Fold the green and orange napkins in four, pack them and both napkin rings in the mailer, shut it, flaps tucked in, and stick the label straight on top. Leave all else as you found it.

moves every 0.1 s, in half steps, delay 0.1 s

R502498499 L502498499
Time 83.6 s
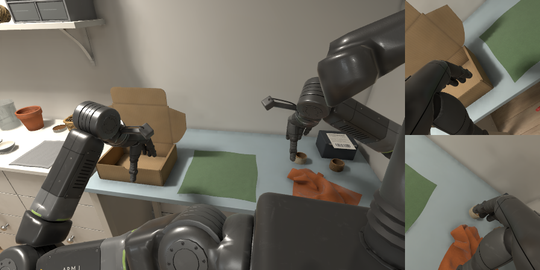C531 R564597394500600500525500597096t515488623i521606624m504606625r487607622l472604602e627584352 L453601379500600500475500403096t515512623i521394624m504394625r487393622l472396602e419604306

E492501
E471504
E440509
E406515
E377519
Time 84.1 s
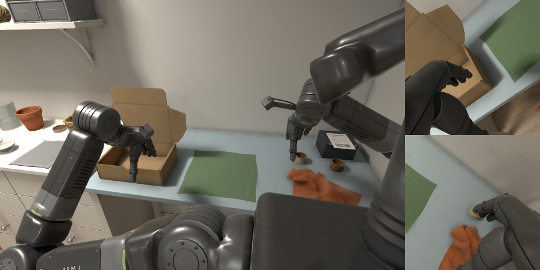C531 R564597394500600500525500597096t515488623i521606624m504606625r487607622l472604602e627584352 L453601379500600500475500403096t515512623i521394624m504394625r487393622l472396602e419604306

E357522
E347523
E349523
E363521
E386518
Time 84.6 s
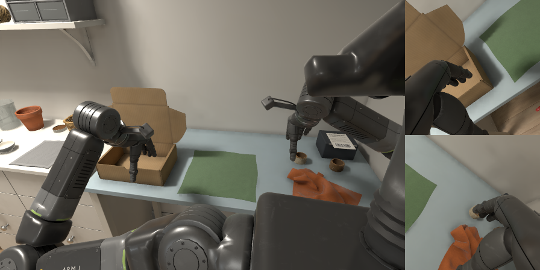C531 R564597394500600500525500597096t515488623i521606624m504606625r487607622l472604602e627584352 L453601379500600500475500403096t515512623i521394624m504394625r487393622l472396602e419604306

E418513
E452507
hold
hold
hold
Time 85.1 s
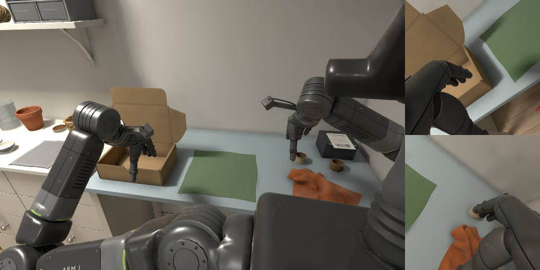C531 R564597394500600500525500597096t515488623i521606624m504606625r487607622l472604602e627584352 L453601379500600500475500403096t515512623i521394624m504394625r487393622l472396602e419604306

hold
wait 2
B500501500
B499507501
R501498497 B498516503
B497526504
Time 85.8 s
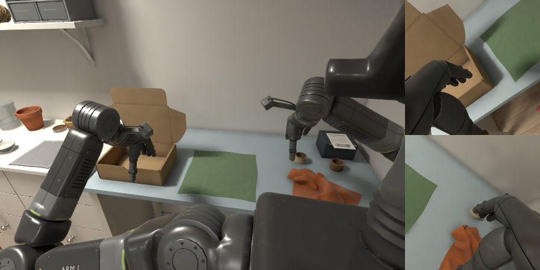C531 R563597394500600500524500597096t515488623i521606624m504606625r487607622l472604602e626584352 L452600379500600500475500403096t515512623i521394624m504394625r487393622l472396602e418604306

B495536506
B494545507
B493551508
B493555509
B492557509
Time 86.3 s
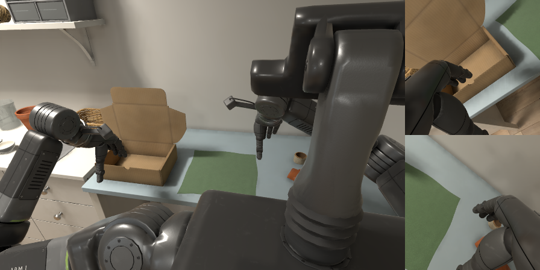C531 R537597397500600500522500598096t515488623i521606624m504606625r487607622l472604602e604584356 L426601379500600500478500403096t515512623i521394624m504394625r487393622l472396602e397604305

L503496497 B492558509
B492557509
B493553509
B494549508
B495543507
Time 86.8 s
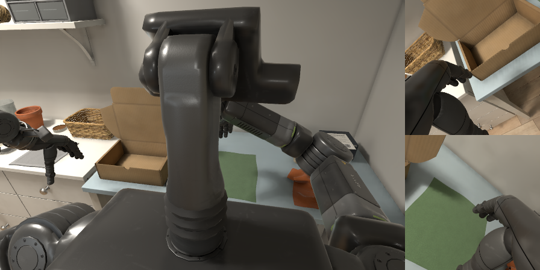C531 R500597400501600500518500598096t515488623i521606624m504606625r487607622l472604602e566584362 L390601378500600500481500402096t515512623i521394624m504394625r487393622l472396602e361604303

B496535506
B497526505
B498516503
hold
hold
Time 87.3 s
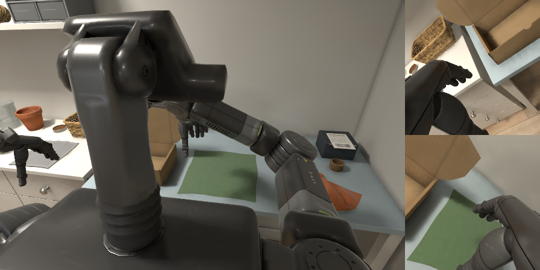C531 R486597401501600500517500599096t515488623i521606624m504606625r487607622l472604602e553584364 L376601378500600500483500402096t515512623i521394624m504394625r487393622l472396602e348604302

hold
hold
hold
hold
hold
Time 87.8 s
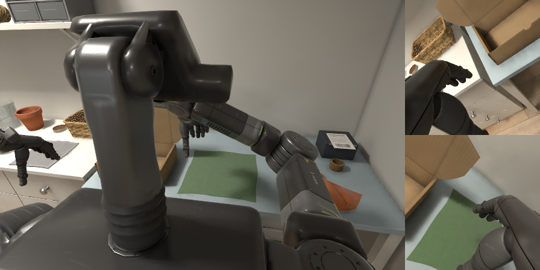C531 R486597401500600500517500599096t515488623i521606624m504606625r487607622l472604602e552584364 L377601378500600500483500402096t515512623i521394624m504394625r487393622l472396602e348604302

hold
L504496499502500499500m500501500r500501500
R508502500t500506501i500494501m500494500r500494500l500496502 L512498505508502498500t500494501i500506501m500506500r500506500l500504502
R515506500t500511501i500489501m500488500r500488500l500491504e518492497 L521498515520504497500t500489501i500511501m500512500r500512500l500509504
R526510503500498500500t500511501i500488501m500488500r500488500e535484492 L538500531533506493500t500489501i500512501m500512500r500512500
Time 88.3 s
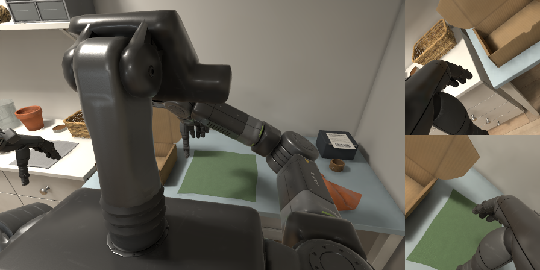C531 R487598401500600500517500599096t515491624i521602625m504603625r488603622l472602604e553584364 L378601379501600504482504402096t515509624i521398625m504397625r488397622l472398604e349605302

R537514504t500512500i500488500m500488500r500488500e547482489 L554500543547508489500t500488500i500512500m500512500r500512500
R541518505500498500500t500512500i500489500m500488500r500488500l501495503e550486486 L564502549554510487500t500488500i500511500m500512500r500512500l501505503
R543520506500496500500t500512500i500489500m500488500r500488500l501491503e551486483 L567504552560512485500t500488500i500511500m500512500r500512500l501510503
R543518506t500502500i500499500m500497500r500494500l501491503e551486482 L565502554562512485500t500498500i500500499m500501500r500506500
R543520506501498502500t500513500i500495500m500498500r500495500l500490501e547498481 L567504554558512486500t500487500i500506500m500502500r500505500l500510501
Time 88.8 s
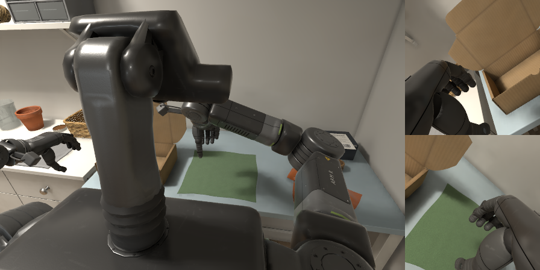C531 R497603403501600500514500599059t515510624i521583626m504584625r488584622l473590609e565580360 L393601393514588546476548416059t515490624i521417626m504417625r488417622l473411609e355619297

R543520506501498502500t500501500i500498500m500498500r500498500l500497500 L576502549547514489500t500499500i500502500m500502500r500502500l500502500
R545520506500496500500t500503500i500496500m500495500r500496500l500496500 L585502543532514495500t500497500i500505500m500505500r500503500l500504500
R545522506t500500499i500497500m500495500l500498500 L595502536511516501500t500500499i500503500m500505500r500502500
R544520508500498500500t501518497i500491499m500497499 L606500528493516506500t501484498i500508499m500503499e486482591
R543520506500496500500t500501500i500498500m500498500 L612498522484518511500t500499500i500502500m500502500e479460612
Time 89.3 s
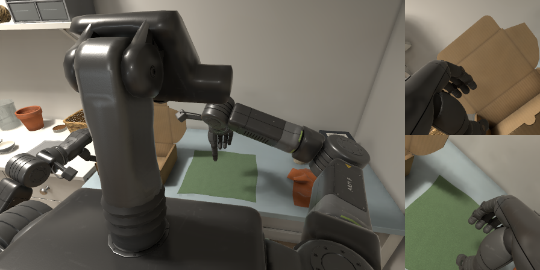C531 R508608405500600500512500599050t515515624i521580626m504579625r488579622l473582609e576583355 L415602406526571565470570435050t515485624i521421625m504420625r488420622l473419609e363630302

R543520506t500498501 L612498520481518514500t500489499i500506500m500505500e483444623
R543518505500498500500 L603498519479516514500t499507501i500497501m500500501e495444622
R539518506500498500500 L594500517480514512500e525468620
R539516506t500499500 L594500517480514512500m500498500e557496621
R541518505500498500500 L605500518479516512500e583504626
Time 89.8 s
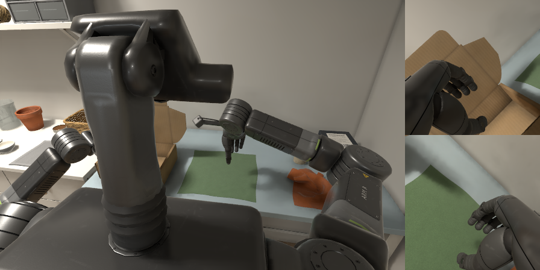C531 R520615407500600500509500600047t515516625i521578626m504578625r488579622l473581609e586587348 L445603411525585546452552430047t515484624i521422626m504422626r488421622l473419609e366620339

R543518505501496502500 L610504521477512513500
R545520506e526520474 L605514520475504513500
R545520506502498499500e524522475 L595532519471490514500
R543520505500498500500 L583550522466476514500
R541518505500496500500 L573562523465466514500
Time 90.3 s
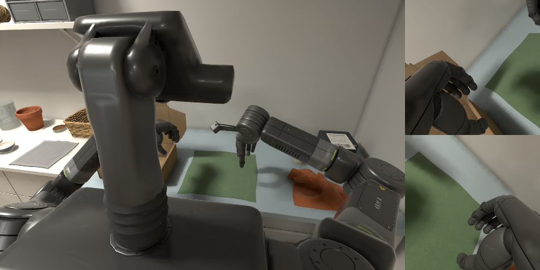C531 R530620409500600500507500600047t515515625i521578626m504578625r488579622l473581609e592590342 L469609416515596525447529420048t515484625i521422626m504422625r488421622l473419609e388619363

R541518505 L567566523465462516500
R532514503 L553554518471466514500
R521510502500498500500 L537540513478474510500
R511504501 L519522507489486505500
hold
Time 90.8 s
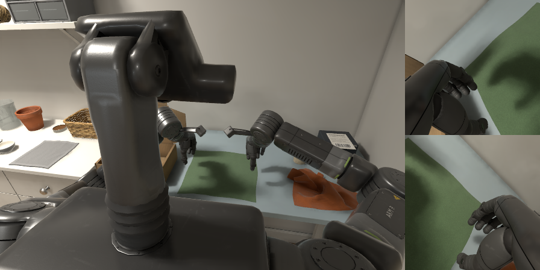C531 R539624411500600499505501600047t515515625i521578626m504578625r488579622l473581609e597593337 L482624420500600500470500404048t515484625i521422626m504422625r488421622l473419609e412618373

hold
hold
hold
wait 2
R497494497 L497496497
hold
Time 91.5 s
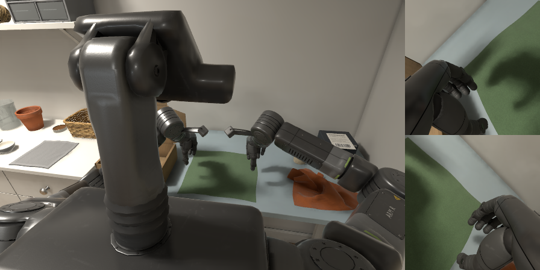C531 R539624411500600500505500600047t515515625i521578626m504578625r488579622l473581609e597593336 L483624421499600500471500404048t515484625i521422626m504422625r488421622l473419609e414618373

hold
hold
R501512504 L510512506
R503526512502502499500 L520528513499502498500
R507546517502504499500 L532546518
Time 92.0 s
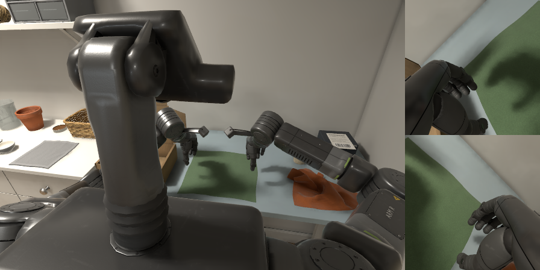C531 R539627412500600500505500600047t515515625i521578626m504578625r488579622l473581609e597594336 L485627422500600500470500404048t515484625i521422626m504422625r488421622l473419609e415619373

R508556521 L538554523499504498500
R506556515500502500500 L530554517
R502544508 L515544508
R501530502 L504532501
R499518498502502499500 L499520498
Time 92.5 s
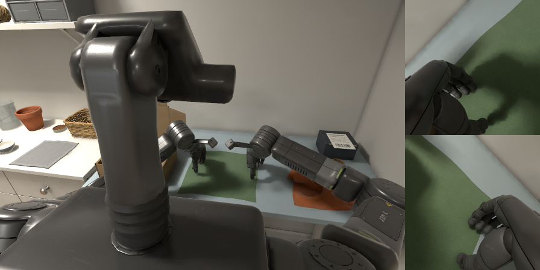C531 R540639416500600500507500600047t515515625i521578626m504578625r488579622l473581609e595600336 L491640426501600499469500405048t515484625i521422626m504422625r488421622l473419609e418624371

R499508498 L498508499
hold
hold
R498508501496500501500t500505500i500494500m500495500r500495500l500495500 Lt500494500i500506500m500505500r500505500l500505500
Re499494504 L499508498
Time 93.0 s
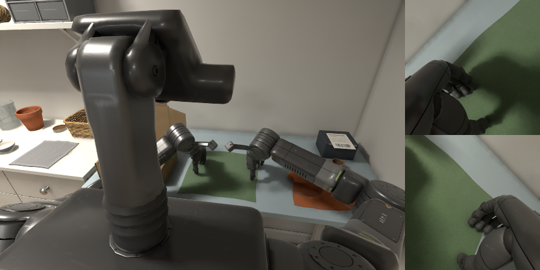C531 R540640416500600500508500600047t515516624i521577626m504577625r488578622l473580609e595600336 L491640426501600500469501405047t515484625i521422626m504422625r488422622l473420609e418624370

R498508499496500499500m500495500r500495500 Lm500505500r500505500l500505500
Rt500505500i500494500m500495500r500495500l500495500 Lt501495500i500507500m500505500r500505500l500505500
Ri500494500m500495500r500495500 Lt501495500m500505500r500505500l500505500
R498510494498500501500t500504500m500495500r500495500l500495500 Lt501495500i500507500m500505500r500505500l500505500
Rt500505500i500493500m500495500r500495500l500495500 Lt501494500i500507500m500505500r500505500l500505500
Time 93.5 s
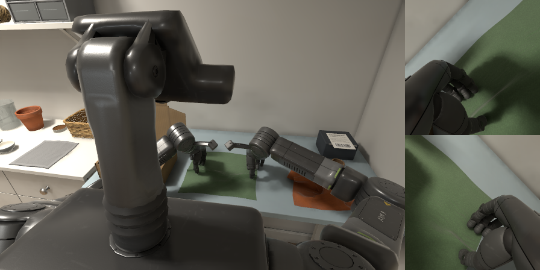C531 R540640416500600500508500600033t515522625i521572626m504569625r488569622l473572609e595599336 L491640426501600500469501405035t514480625i521430626m504431625r488430622l473428609e418624370

Ri500493500m500495500r500495500l500495500 L499510496i500507500m500505500r500505500l500505500
Rt500505500i500493500m500495500r500495500l500495500 Lt501494499i500508499m500505500r500505500l500505500
R499510496t500505500i500493500m500495500r500495500l500495500 Lt500493499i500508499m500505500r500505500l500505500
Rt500505500i500492499m500495500r500495500l500495500 Li500507500m500505500r500505500l500505500
Rt500505500i500492499m500495500r500494500l500495500 L499510498499500502500i500505500m500505500r500505500l500505500
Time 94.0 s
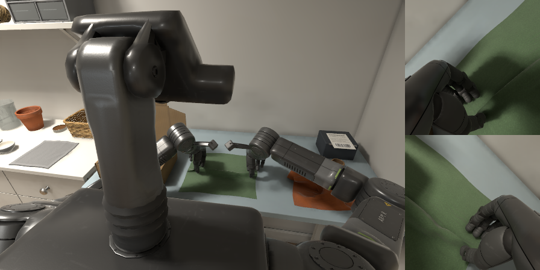C531 R540640416499600500508500600020t515528625i521565626m504563625r488563622l472565609e595599336 L491640425501600500469500405022t514476624i521439625m504438625r488437622l472435609e418624370

Rt500505500i500492499m500495500r500494500l500495500 Lt501495500i500505500m500505500r500505500l500505500
R499510496t500505500m500495500r500494500l500495500 Lt500496500i500501500m500505500r500505500l500505500
Rt500506500i500495500m500495500r500494500l500495500 Lt500496500m500505500r500505500l500505500
Rt501501499i500496500m500495500r500494500l500495500 Lt500495500m500505500r500505500l500505500
Ri500495500m500495500r500494500l500494500 Lt500495500m500505500r500505500l500505500
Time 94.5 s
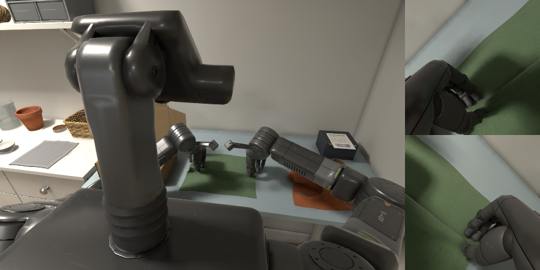C531 R540640416499600499508501600007t514532625i521554625m504554625r488553622l472557609e595599337 L492640426501600500469501405010t515469624i521443625m504446625r488445622l472444609e419624371

R498510501i500495500m500495500r500494500l500494500 Lt500494500m500505500r500506500l500505500
Ri500495500m500495500l501494500 L499510498t500493500m500505500r500506500l500505500
R497508497i500496499m500495500 L499508498t501492500m500505500l501504500
R497502497t500506499i500498499m500500499 L498504499t501491499
R497494497t501512497i500496498m500500499 L498498501t501490499
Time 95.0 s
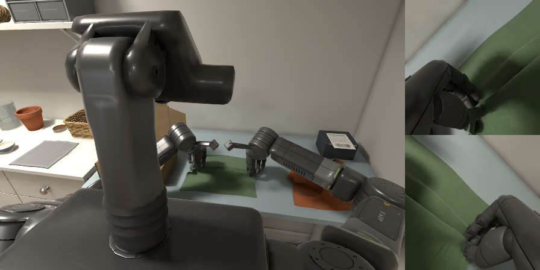C531 R540640416500600499508501600000t515532624i521548625m504547625r488547622l473550610e595599337 L492640425500600499469500405004t514466626i521442626m504452626r488452622l472450609e419624371

R495480497t501516496i499495498m500499499 L500484500t501490499
R495466497502500499500 L501470498
R493458498504500499500i499493497 L503458495t501491497i500504499m500504498
R495460497t502512496i500491497m500497499 L503460495t501486495i500507498m500506497
R495470497 L501470498t501483493i500509497m501507496
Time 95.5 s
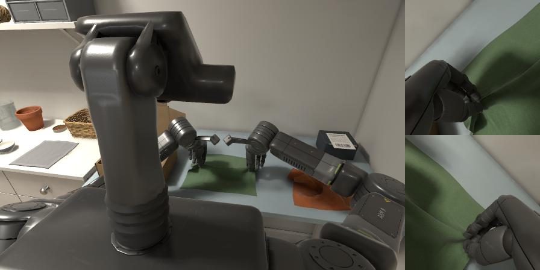C531 R539634416500600500508500600000t514537623i520550625m504548625r488547622l473549609e595597338 L493634425500600500469500405000t516458625i521444625m504451627r488453622l473451609e420622372

R496482499502500499500 L500480500
R496490499t502513496m501497499
Ri498491497m501496499 L499496498
R499498498
Ri498491496m500496498
hold
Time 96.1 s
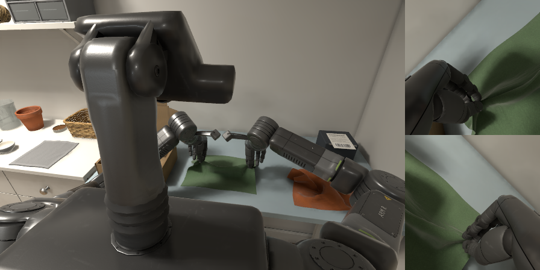C531 R539630416500600501508499600000t514537624i520549625m504547625r488547622l473549609e595596338 L493630425500600500469500405000t517458625i522444625m504451627r488453622l473451609e422619374

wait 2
R499486498 L498486499
R499472496 L497472497e498484509
R501450496 L495450497e500472515
R500434494498500501500 L493436496
R500424494 L495424495
